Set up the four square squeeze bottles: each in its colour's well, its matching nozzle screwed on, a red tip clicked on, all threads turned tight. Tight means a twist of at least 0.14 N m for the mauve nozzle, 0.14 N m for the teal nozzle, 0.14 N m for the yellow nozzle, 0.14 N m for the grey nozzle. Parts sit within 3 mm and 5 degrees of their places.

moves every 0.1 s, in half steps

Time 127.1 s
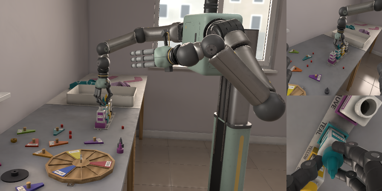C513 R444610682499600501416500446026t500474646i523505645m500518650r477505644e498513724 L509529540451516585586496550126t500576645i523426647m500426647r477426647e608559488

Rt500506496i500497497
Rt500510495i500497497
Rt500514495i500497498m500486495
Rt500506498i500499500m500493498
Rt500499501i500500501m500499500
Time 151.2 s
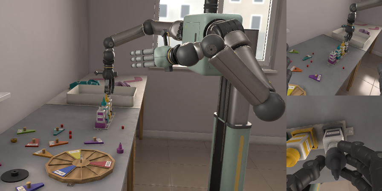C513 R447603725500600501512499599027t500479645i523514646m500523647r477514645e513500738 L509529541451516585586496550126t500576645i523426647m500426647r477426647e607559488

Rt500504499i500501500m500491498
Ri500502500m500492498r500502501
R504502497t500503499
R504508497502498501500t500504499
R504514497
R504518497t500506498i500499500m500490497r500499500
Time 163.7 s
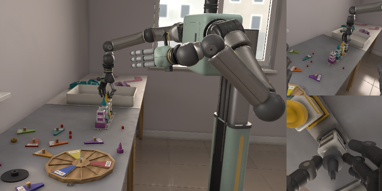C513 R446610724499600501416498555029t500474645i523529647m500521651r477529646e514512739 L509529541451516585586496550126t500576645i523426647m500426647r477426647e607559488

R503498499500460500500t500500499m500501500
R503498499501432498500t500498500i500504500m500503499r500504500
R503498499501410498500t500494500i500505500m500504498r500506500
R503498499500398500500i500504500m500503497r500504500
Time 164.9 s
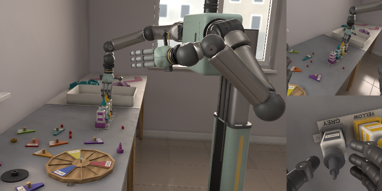C513 R447610724499600501492501400043t500469645i523531647m500530646r477531646e514508739 L509529541451516585586496550126t500576645i523426647m500426647r477426647e607559488

R503498499500394500500i500499500
R504498500500394500500
R504498500500402500500
R503498499500440500500
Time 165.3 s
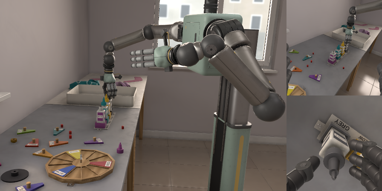C513 R447610724499600501565501424043t500469645i523530647m500530646r477530646e514507739 L509529541451516585586496550126t500576645i523426647m500426647r477426647e607559488

R501498498502480501500
hold
R503498499500500500500
R502498501
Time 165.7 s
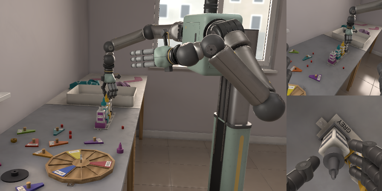C513 R447610724499600501571502430043t500469645i523530647m500530646r477530646e513507739 L509529541451516585586496550126t500576645i523426647m500426647r477426647e607559488

hold
Rt500508500i500491500m500491500r500491500
Ri500485500m500489502r500486500
Ri500485500m500489502r500486500
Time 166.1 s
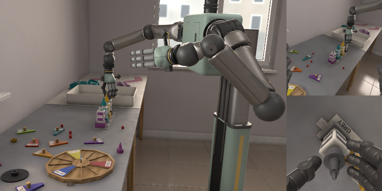C513 R447610724499600501571501430034t500473645i523524647m500524647r477524647e513507739 L509529541451516585586496550126t500576645i523426647m500426647r477426647e607559488

Ri500484499m500487501r500485499
Rt500503500i500486497m500486499r500485497
Rt500505501m500485499r500489498
Rt500508500m500484497
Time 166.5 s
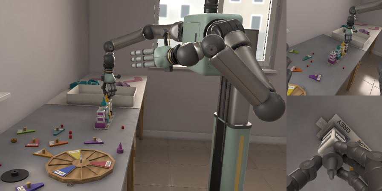C513 R447610724499600501571501430028t500474645i523508645m500519649r477509645e513507739 L509529541451516585586496550126t500576645i523426647m500426647r477426647e607559488

Rt500512499
Rt500514497
Rt500516495
hold
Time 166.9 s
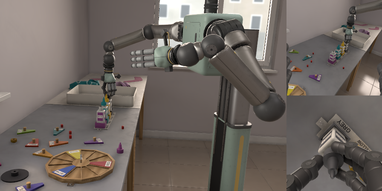C513 R447609724499600501571501430027t500476647i523505644m500520651r477505645e513507739 L509529541451516585586496550126t500576645i523426647m500426647r477426647e607559488

hold
R503502499500524500500
R501502498500548500500
R500502500502570501500
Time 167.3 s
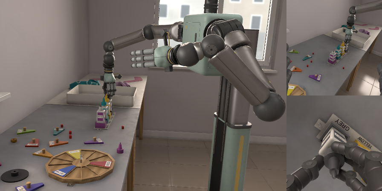C513 R447609724499600501558501418026t500477646i523505644m500521651r477505645e513508739 L509529541451516585586496550126t500576645i523426647m500426647r477426647e607559488

R502502501502584501500e501502498
R502502501499588502500
R500502500499590502500
R501502503500592500500
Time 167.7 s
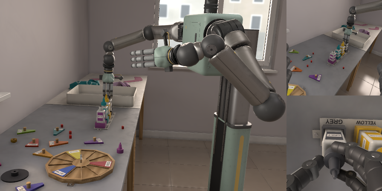C513 R447609724499600501497501400026t500477646i523505644m500521651r477505644e514509739 L509529541451516585586496550126t500576645i523426647m500426647r477426647e607559488

R501502503500590500500
R501502503500590500500
R502502501500590500500e495504497
R502502501500588500500
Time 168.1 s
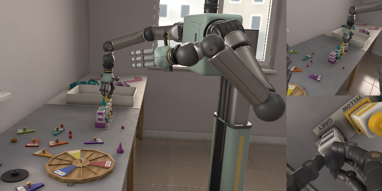C513 R446609724499600501435500424026t500477646i523505644m500521651r477505644e514510739 L509529541451516585586496550126t500576645i523426647m500426647r477426647e607559488

R502502501502584501500
R504502502502574501500
R504502502500562500500
R502502501500552500500
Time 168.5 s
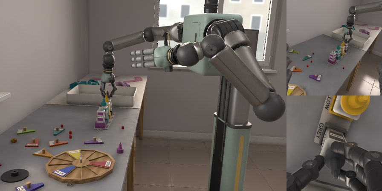C513 R446610724499600501405499469026t500478646i523505644m500521651r477505645e514511739 L509529541451516585586496550126t500576645i523426647m500426647r477426647e607559488

R502502501500546500500
R502502501500536500500
R502500501500524500500
R503500499500516500500
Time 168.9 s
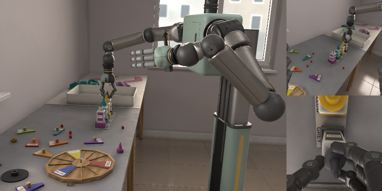C513 R446610724499600501400499495026t500478646i523504644m500521651r477505645e514512739 L509529541451516585586496550126t500576645i523426647m500426647r477426647e607559488

R503500499500516500500e495494497
R502500501500516500500
R502500501500516500500
R503498499500498500500
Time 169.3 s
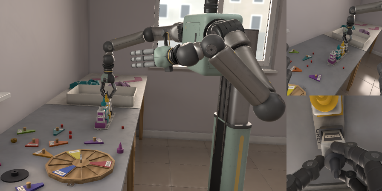C513 R446610724499600501400499505025t500478646i523504644m500521651r477505645e514511739 L509529541451516585586496550126t500576645i523426647m500426647r477426647e607559488

hold
hold
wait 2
Rt500499500m500488497
Rt500499500m500496499
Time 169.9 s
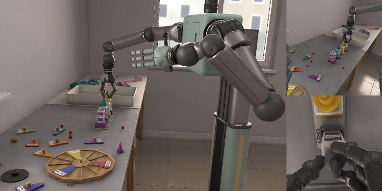C513 R446610724499600501400499502026t500478646i523504644m500521651r477505645e514511739 L509529541451516585586496550126t500576645i523426647m500426647r477426647e607559488

Rm500501500
Ri500501500r500501500
Rt500501500i500502500m500502500r500502500
Ri500502500
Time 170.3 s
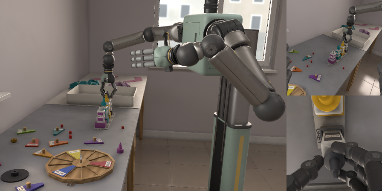C513 R446610724499600501400499502030t500476646i523505644m500523651r477505645e514511739 L509529541451516585586496550126t500576645i523426647m500426647r477426647e607559488

Rt500497499i500504500m500504499r500504500
Rt500494499i500511501m500504497r500511501
Rt500491499i500517502m500506497r500518502
Rt500490500i500519503m500507497r500519502
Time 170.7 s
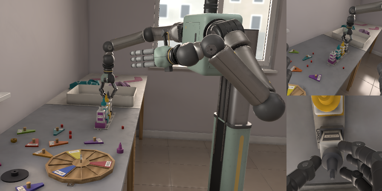C513 R446610724499600501400499503040t500470645i523517645m500527649r477518646e514511739 L509529541451516585586496550126t500576645i523426647m500426647r477426647e607559488

Rt500493500i500515502m500505498r500515501
Rt500497500m500502499
Rm500500499
Rt500502500
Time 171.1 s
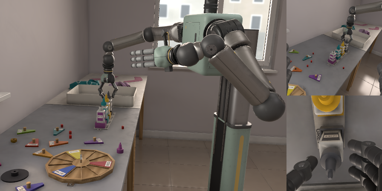C513 R446610724499600501400499503047t500466645i523528647m500531647r477529646e514511739 L509529541451516585586496550126t500576645i523426647m500426647r477426647e607559488

R503498499500498500500i500501500
Rt500503500m500499500
hold
R502498501500498500500
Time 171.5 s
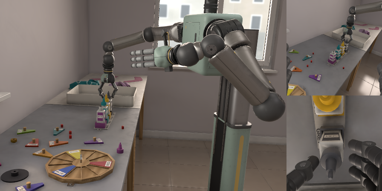C513 R446610724499600501400499501044t500468645i523529647m500530647r477529646e514511739 L509529541451516585586496550126t500576645i523426647m500426647r477426647e607559488

R502498501500496500500
R503498499500486500500
R504498500500472500500
R508498498500462500500
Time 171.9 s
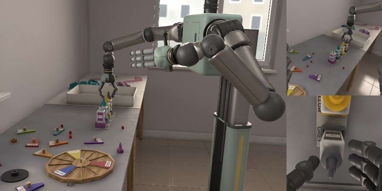C513 R447610724499600501401499486043t500468645i523529647m500529647r477529646e514511739 L509529541451516585586496550126t500576645i523426647m500426647r477426647e607559488

R514498491500456500500
R514498491500466500500
R509498496500484500500
hold
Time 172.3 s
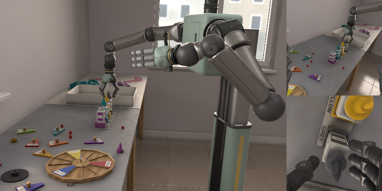C513 R448610723499600501406499467043t500468645i523529647m500529647r477529646e515511740 L509529541451516585586496550126t500576645i523426647m500426647r477426647e607559488

hold
Rt500503500i500498500m500498500r500499500
Rt500506500i500495500m500494500r500495500
R502498501500502500500t500509500i500491500m500491500r500492500
Rt500511500i500489500m500489500r500489500
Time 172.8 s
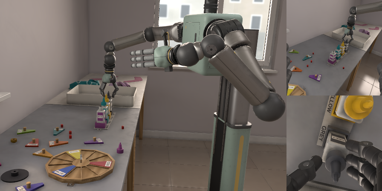C513 R448610723499600501405499468032t500474645i523523647m500523647r477524646e515511740 L509529541451516585586496550126t500576645i523426647m500426647r477426647e607559488

R503498499t500512500i500488500m500488500r500488500
Rt500504499i500499500m500499500r500499500
Rt500515493i500495497m500491496r500496497
Rt500528484i500489494m500482492r500490495
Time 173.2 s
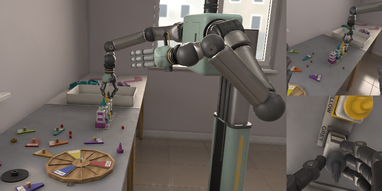C513 R448610723499600501405499468026t500479645i523517646m500523648r477518646e515511740 L509529541451516585586496550126t500576645i523426647m500426647r477426647e607559488

Rt500537477i500482492m500474489r500483492
Rt500533479i500486494m500472488
Rt500528485i500493498m500471489r500483494
R503498499502502501500t500521490i500502502m500472490r500485495
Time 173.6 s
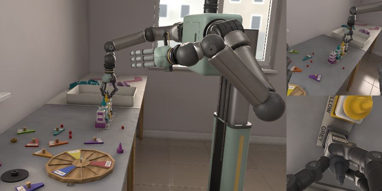C513 R448610723499600501405499468023t500485642i523501639m500525647r477518645e515511740 L509529541451516585586496550126t500576645i523426647m500426647r477426647e607559488

R503498499502504501500t500520491m500473490r500486495
R503498499500510500500
R503498499500516500500
R501498498500522500500t500523489i500500499m500472490r500485495
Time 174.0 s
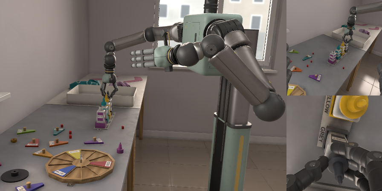C513 R448610723498600501403499476023t500484643i523504642m500524647r477518645e516511740 L509529541451516585586496550126t500576645i523426647m500426647r477426647e607559488

R501498498500524500500t500527486i500497499m500471489r500483494
R501498498500524500500t500530483i500495498m500469488r500481493
R500498500500522500500t500532481i500495498m500468487r500480492
R500496500500516500500t500532481i500496498m500467486r500479491
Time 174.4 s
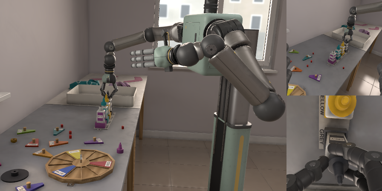C513 R448610723499600501400499492023t500484643i523500640m500524647r477517645e515511740 L509529541451516585586496550126t500576645i523426647m500426647r477426647e607559488

R501496498500510500500
R503498499500498500500
hold
hold
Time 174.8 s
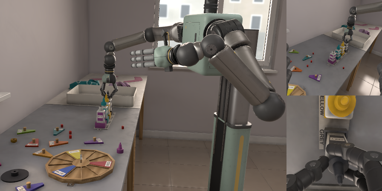C513 R448610723499600501400499492023t500484643i523498639m500525647r477518646e515511740 L509529541451516585586496550126t500576645i523426647m500426647r477426647e607559488

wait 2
Rt500526486m500473490r500483493
Rt500511496m500489497r500493498
Rt500499500m500500501r500501500
Ri500501500m500501500
R502498501500502500500i500502500
Rt500500499m500500499r500500499
Rt500498500i500503501m500502500r500502500
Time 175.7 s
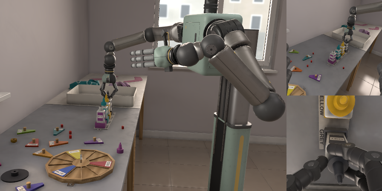C513 R448610723499600501400499492028t500482643i523500639m500527647r477520646e515511740 L509529541451516585586496550126t500576645i523426647m500426647r477426647e607559488

Rt500493500i500511503m500505499r500507500
Rt500487501i500522506m500509499r500512500
Ri500524506m500506499r500509500
Rt500493501i500519505m500502500r500504501
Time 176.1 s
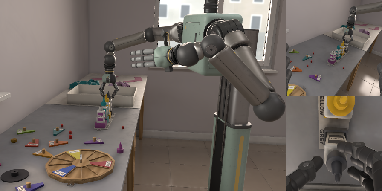C513 R448610723499600501400499493041t500474644i523513643m500533647r477527646e515511740 L509529541451516585586496550126t500576645i523426647m500426647r477426647e607559488

Ri500511502m500498500
Ri500506501m500497500
Rm500497500
Rt500499500m500497500
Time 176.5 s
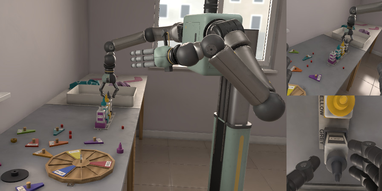C513 R448610723499600501400499493045t500470645i523528646m500532646r477529647e515511740 L509529541451516585586496550126t500576645i523426647m500426647r477426647e607559488

hold
hold
R503478499
R501456498500498500500
R503432495500488500500
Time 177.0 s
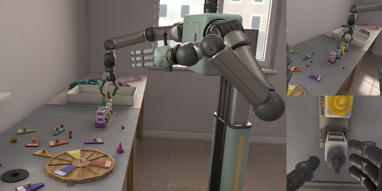C513 R448607723499600501400499492043t500469645i523529646m500530646r477529647e516510741 L509529541451516585586496550126t500576645i523426647m500426647r477426647e607559488

R505418491500476500500
R509426480500472500500e501472503 Le498500499
R510444465501470498500e492470498
R512458443501464498500e489468492
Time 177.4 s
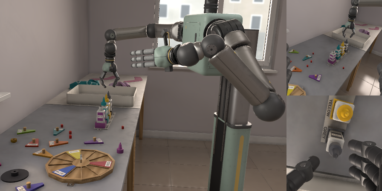C513 R449590718498600501404499472043t500469645i523529646m500530646r477529647e517504742 L509528541451516585586496550126t500576645i523426647m500426647r477426647e607559488

R518472424501456498500e483466489
R522484405500444500500e475460480
R528494393498434499500e464458469
R528504388499428497500e459470467
